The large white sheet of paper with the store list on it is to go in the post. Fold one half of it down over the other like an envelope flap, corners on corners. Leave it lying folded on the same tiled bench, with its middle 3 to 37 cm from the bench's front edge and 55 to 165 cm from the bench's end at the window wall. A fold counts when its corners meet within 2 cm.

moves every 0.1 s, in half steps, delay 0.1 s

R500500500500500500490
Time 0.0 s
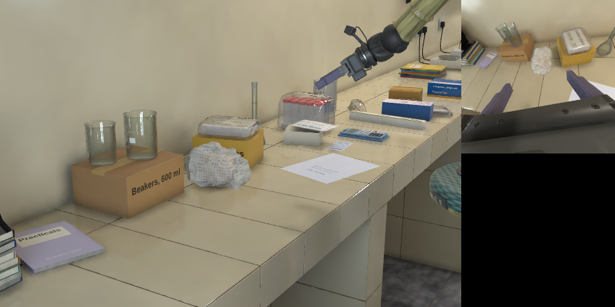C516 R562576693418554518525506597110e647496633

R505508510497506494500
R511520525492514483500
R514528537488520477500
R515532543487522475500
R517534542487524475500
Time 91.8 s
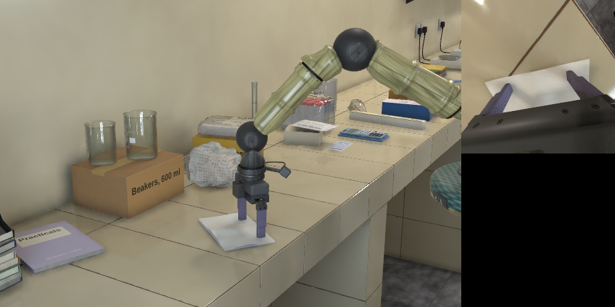C516 R512653623499600501535501407110e571543623

hold
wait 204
R500510500
R500506500
R500502500
hold
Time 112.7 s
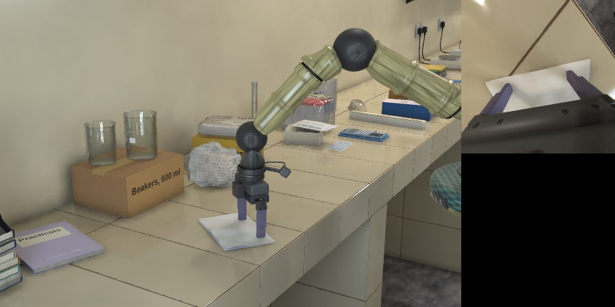C516 R512653624499600501536501407110e571543623

R500500500
R500498500
hold
R500496500
R500496500
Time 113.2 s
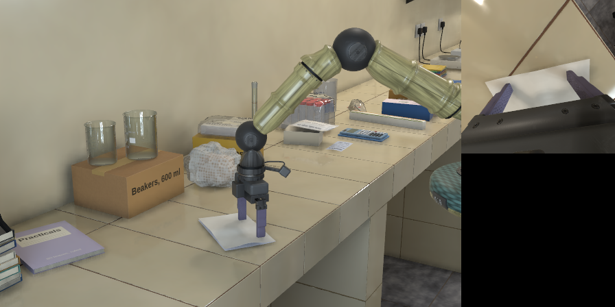C516 R512653624500600500536500407110e571543623

R500496500
R500496500
R500496500
R500496500
R500496500
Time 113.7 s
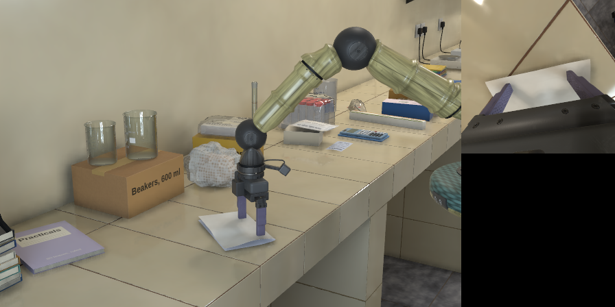C516 R512652624500600500536500407110e571543623

R500496500
R502496500
R502496500
R500496500
R500496500
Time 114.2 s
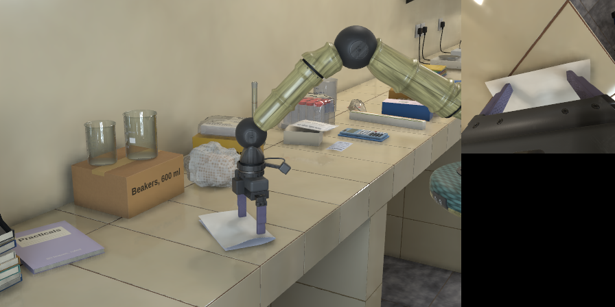C516 R512651623500600500536500407110e572542623

R500496500
hold
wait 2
R500498500
R500496500
R500496500
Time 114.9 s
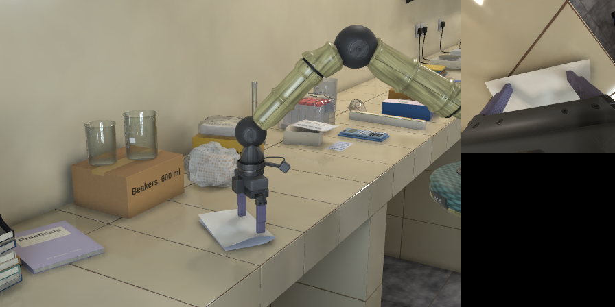C516 R512650623500600500536500407110e572542623

R500496500
R498496500
R498496500
R500496500
R500496500
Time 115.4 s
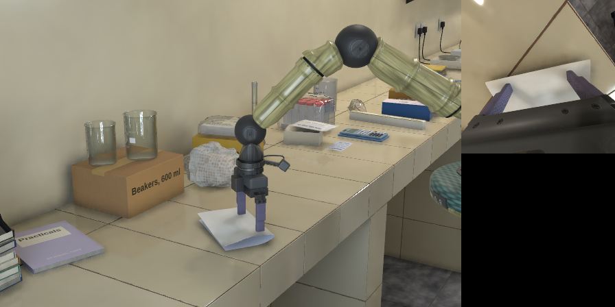C516 R511649623500600500536500407110e572541623

R500496500
R500496500
R500496500
R500496500
R498496500
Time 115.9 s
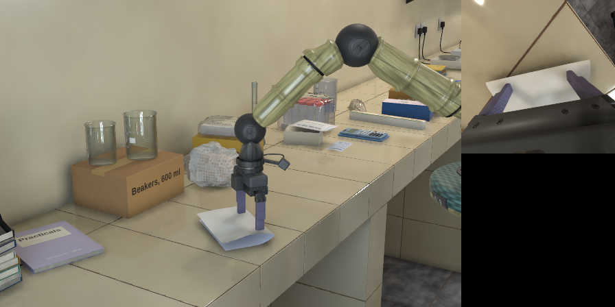C516 R511648623500600500536500407110e572541623

hold
R500498500
hold
hold
hold
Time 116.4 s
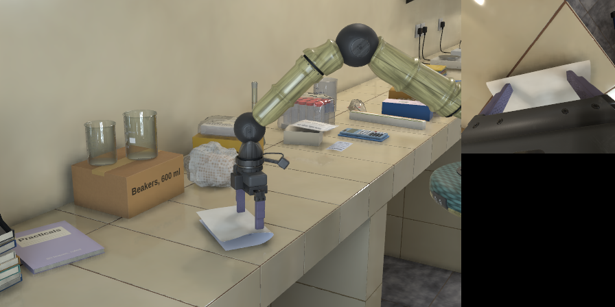C516 R511647623500600500536500407110e572541623

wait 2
R498500498
R494500497
R489500495
R487500495
R487500495
R485500496
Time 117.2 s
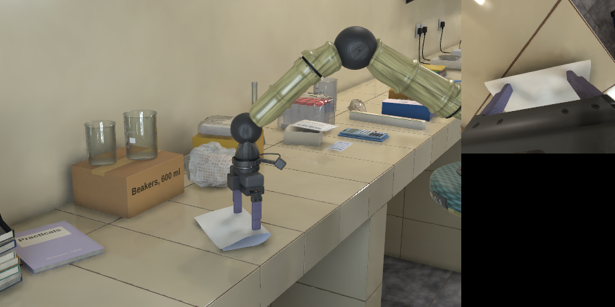C516 R508648622500600500536500407110e571543622

R483498496
R485498496
R492500497
hold
hold
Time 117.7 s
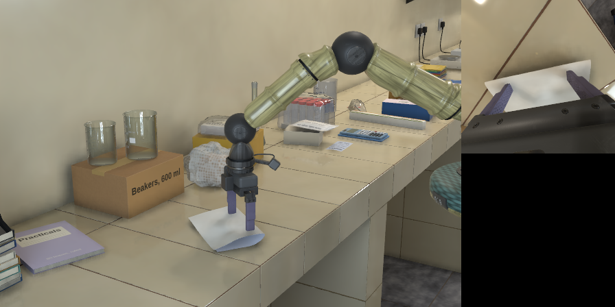C516 R505647621500600500536500407110e570545622

hold
R500500500500500500490
R500500500500500500490
R500500500500500500492
hold
hold
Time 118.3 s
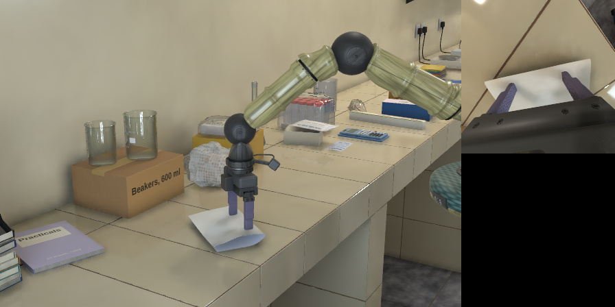C516 R505648621500600500536500407093e570545622

hold
hold
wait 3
R500496498500500500517
R498492498
R496492498
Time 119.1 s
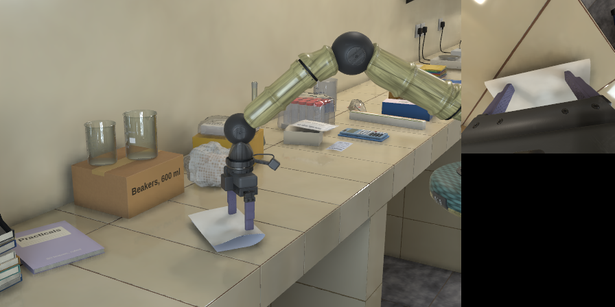C516 R505647621500600500536500407110e570545622

R496492498
hold
hold
R500500500
hold
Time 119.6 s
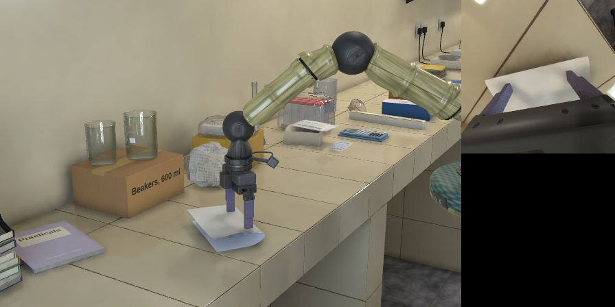C516 R504646621500600500536500407110e570545622

hold
hold
R500496500500500500485
R498492500
R498488500
R498490500
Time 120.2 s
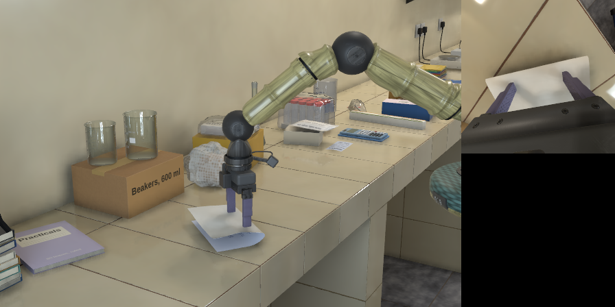C516 R504645621500600500536500407095e570545622

hold
hold
hold
hold
hold
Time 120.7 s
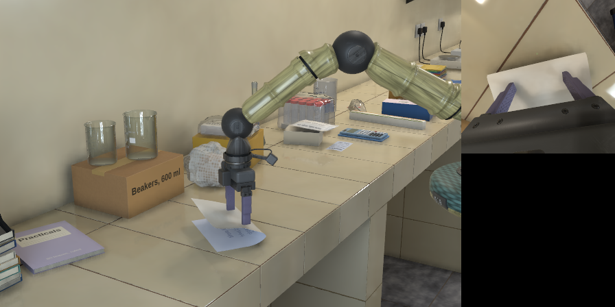C516 R504644621500600500536500407095e570545622

R500494500
R500490500
R502488500
R502490500
R500494500
R500496500
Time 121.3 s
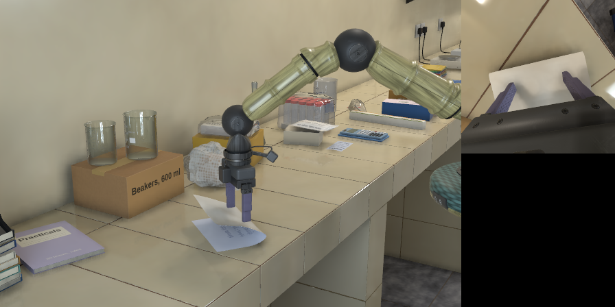C516 R504642621500600500536500407095e571543622

hold
hold
hold
R504508502500500500515
R506516501
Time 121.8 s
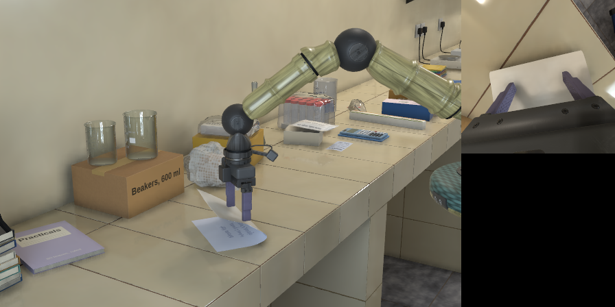C516 R504642621500600500536500407102e571543622

R508518503
R506518503
R506518501
R506518501
R504518502
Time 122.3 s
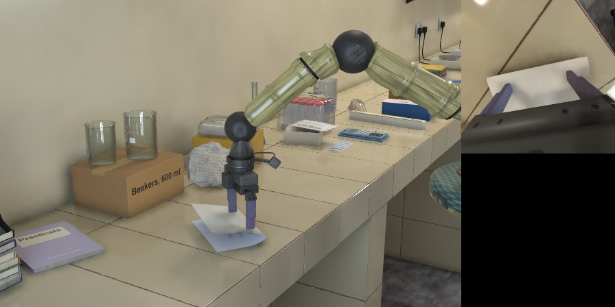C516 R506647621500600500536500407110e570545622

R502518502
R502518502
R502518500
R502516500
R502512500
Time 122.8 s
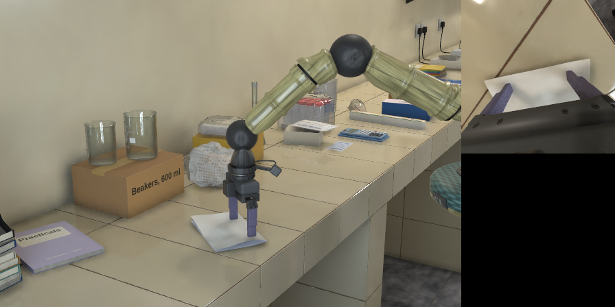C516 R506652622500600500536500407110e569547622

R500510500
R500510500
hold
hold
hold
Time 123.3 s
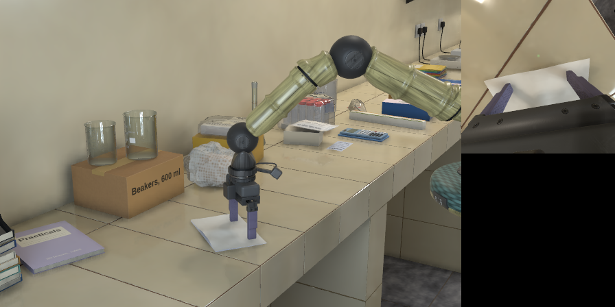C516 R506653622499600501536501407109e568548622

hold
R500510500498500498490
R500510500498500498490
R502510500498500498490
R502510498498500498490
R502510498498500498490
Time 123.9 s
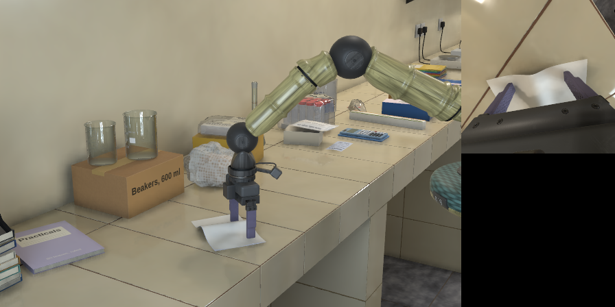C516 R506653622499600501536501407099e568548622

R502510498498500498490
hold
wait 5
R502506498
R502502498
R502500498
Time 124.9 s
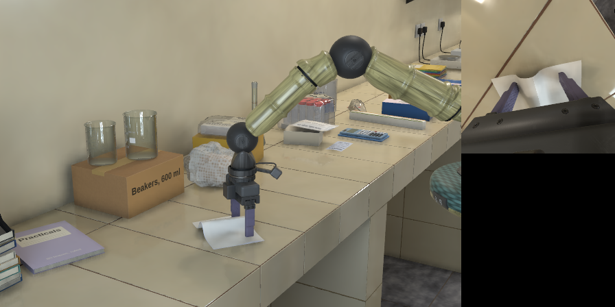C516 R506653622499600501535501407080e569548622

R502496500
R500494500
R500494500
R500496500
hold
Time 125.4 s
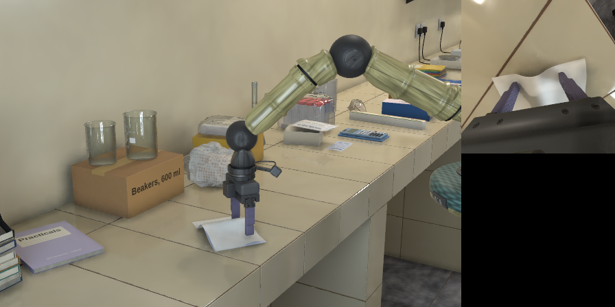C516 R506652622500600500535500407080e569547622

hold
hold
hold
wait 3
R498500502500500500509
R496502504
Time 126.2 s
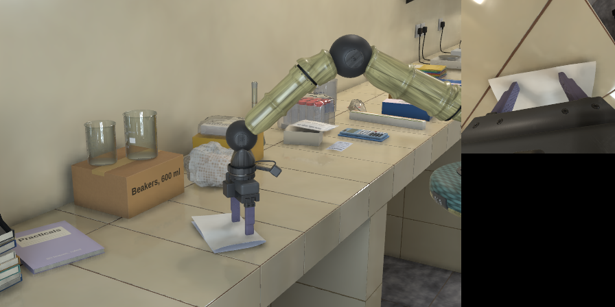C516 R506652622500600500536500407089e569547622

R496506504
R498508500
R500510500
R502510500
hold
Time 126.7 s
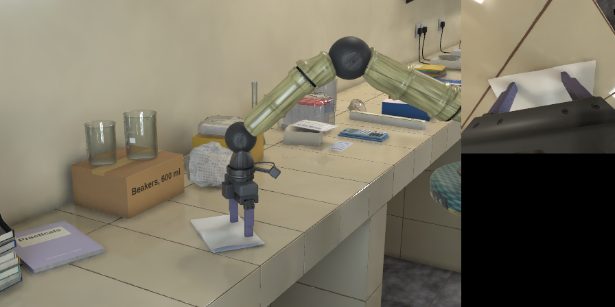C516 R505653622499600501536501407089e568548622

R502510500
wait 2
R502510500498500498490
R502510500498500498490
R502510500498500498490
R502510498498500498490
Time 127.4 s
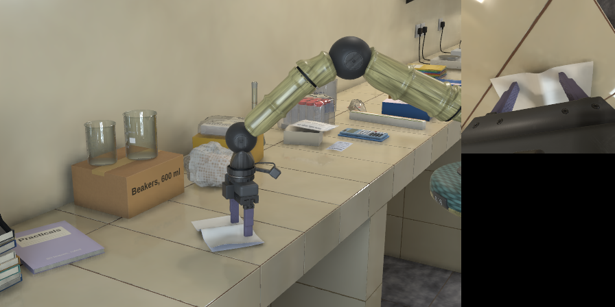C516 R505653622499600501536501407079e568548622

R502510498498500498490
R502510498498500498490
R502510498498500498490
R502510498498500498490
R502510498498500498490
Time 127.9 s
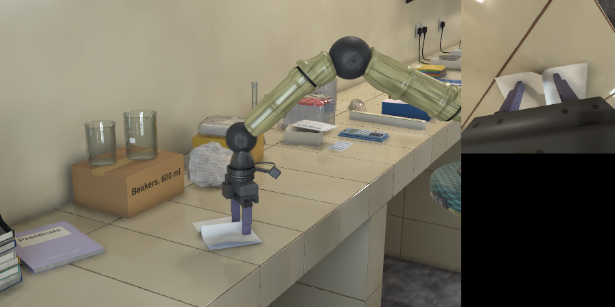C516 R505653622499600501536501407060e568548622

R502510498498500498490
hold
R502510498498500498497
hold
hold
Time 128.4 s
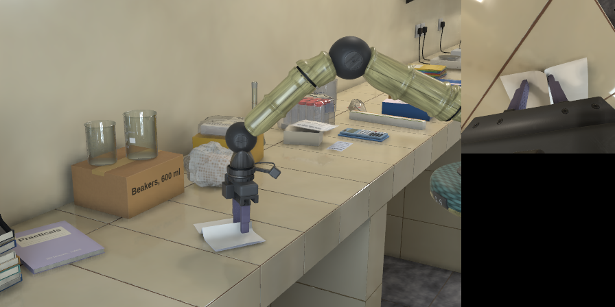C516 R505653622499600500535501406039e568548622

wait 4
R502510498498500498490
R502510498498500498490
R502510498498500498490
R504510498500500498490
R504510498500500498490
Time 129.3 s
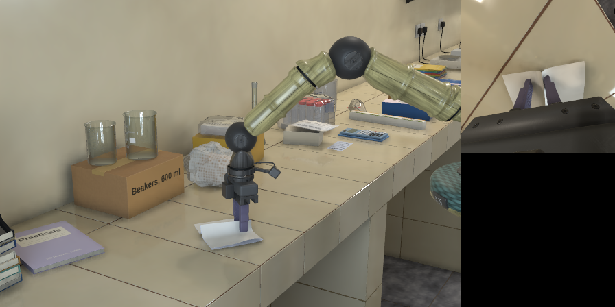C516 R505653622499600500535500407022e568548622

R502510500500500498490
hold
hold
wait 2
R500510502500500500496
R500510502500500500509
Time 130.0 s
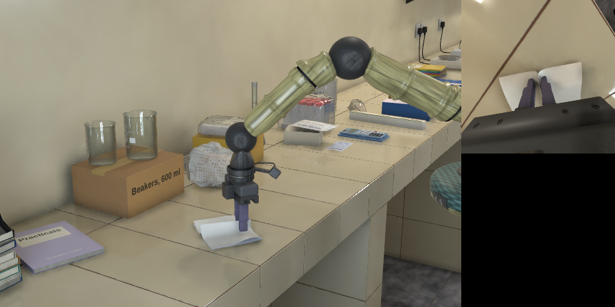C516 R506653622500600500536500407013e568548622

R500510504500500498500
hold
hold
R498500500500500500500
hold
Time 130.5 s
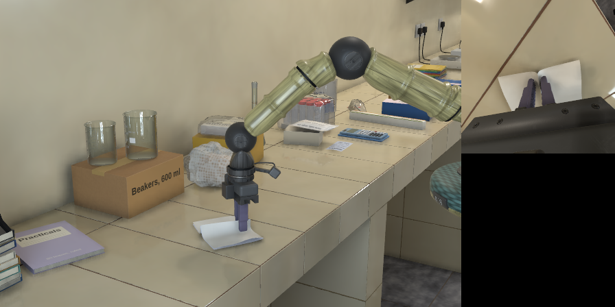C516 R505653622500600500536500407012e568548622

hold
hold
hold
hold
R502502500500500500497
R502502500500500500505
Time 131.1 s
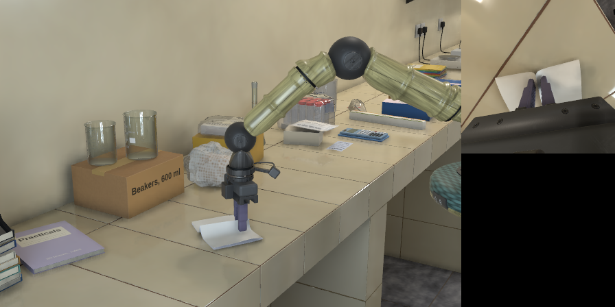C516 R505653622500600500536500407012e568548622

R500500500500500500505
R500500500500500500505
R500502500500500500505
hold
R500500500500500500505
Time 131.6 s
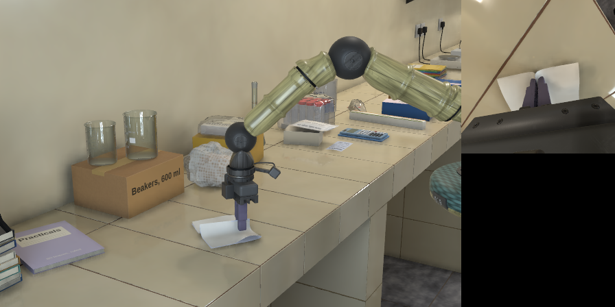C516 R505653622499600500536500407003e568548622

hold
R500500500500500500505
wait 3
R500498500500500500540
R500496500500500500540
R500496500500500500537
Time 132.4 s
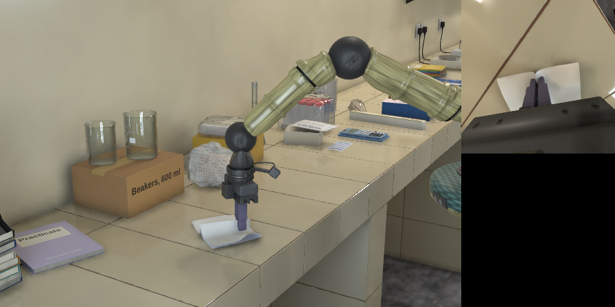C516 R505653622499600500536500407023e568548622

hold
hold
hold
hold
hold
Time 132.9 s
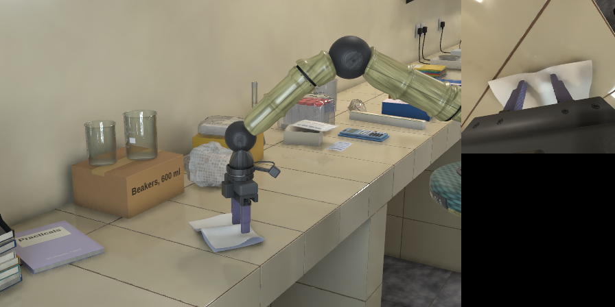C516 R505652622499600500536500407050e568548622

hold
R500496500
R500492500
R500488500
R502488502
hold
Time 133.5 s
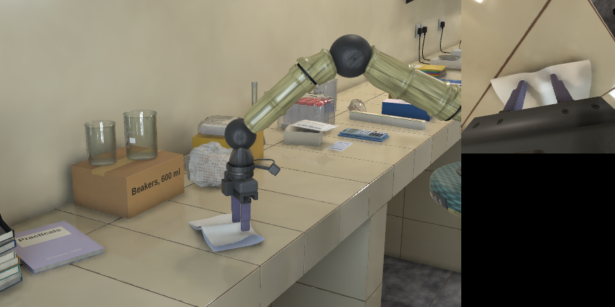C516 R505650622499600500536500407050e569546622

R500498500
hold
hold
R500494500
R500488500
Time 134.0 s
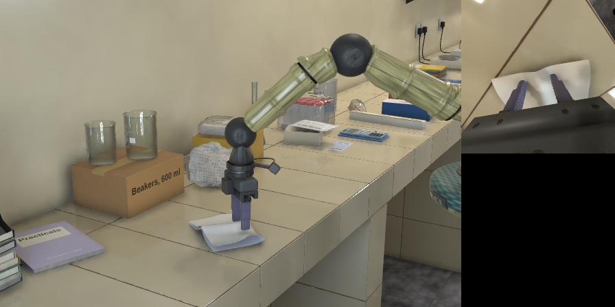C516 R505650622499600500536500407050e569546622

R500482500
R500480500
R502486500
hold
hold
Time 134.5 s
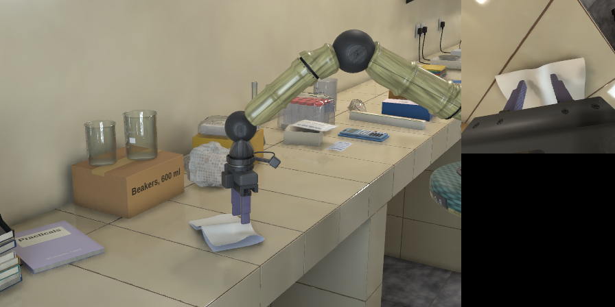C516 R505646622499600500536500407050e570544622

hold
R498476500500500504540
R498450500501500508540
R504426502500500518540
R510418501499500528533
R518412500500500534500
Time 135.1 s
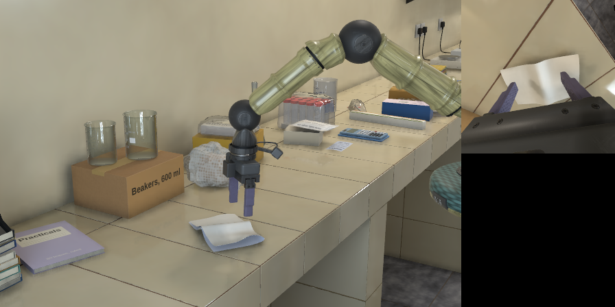C516 R506635622489599500535504407090e579531622

R528410499500500538500
R542414500500500538500
R554420500500500538500
R558430500500500538500
R556440500500500536500
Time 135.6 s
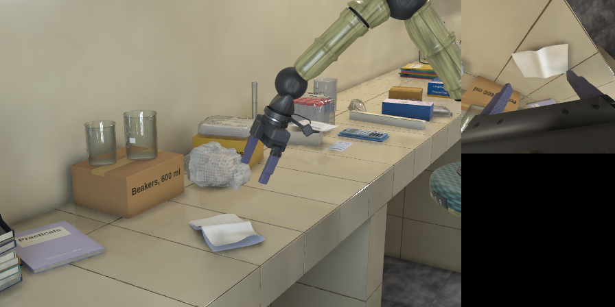C516 R516612622455589500532516407110e605509622

R546454499499500532500
R532468501501500526500
R516484500500500516500
R504496500
hold
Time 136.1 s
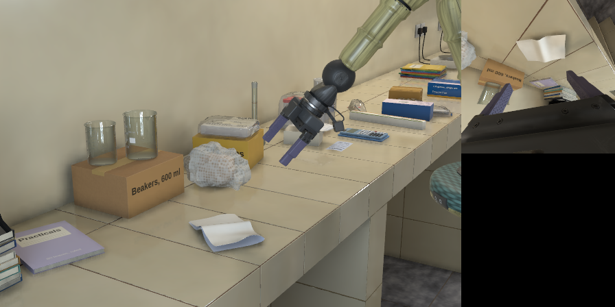C516 R526603622435576500527523406110e618503623

hold
hold
hold
hold
hold
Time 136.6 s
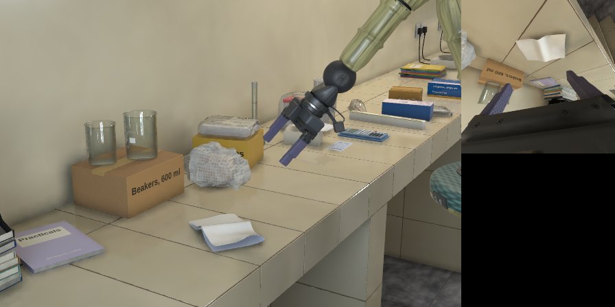C516 R525603622435576499527522406110e618503623

hold
hold
hold
hold
hold
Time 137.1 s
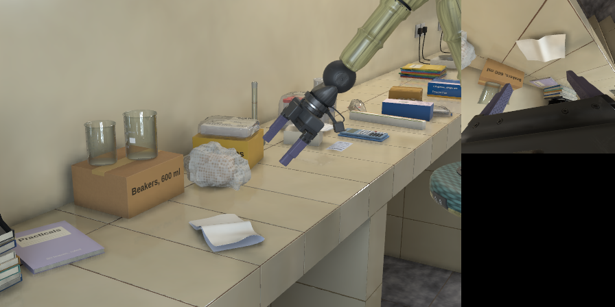C516 R525603622435576499527522406110e618503623

done
